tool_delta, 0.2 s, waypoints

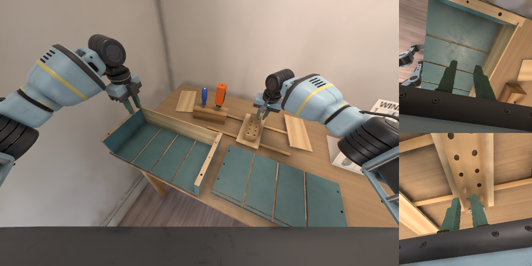R 307 459 493, 7 99 15, -91 0 42, 19. L -259 347 419, 0 100 1, 35 0 94, 30. Base. Head 0 50. Camera 565, 0 77 64, 100 0 0

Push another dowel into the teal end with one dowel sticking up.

R505499527500500499500 L500500500500500500500 B500500500
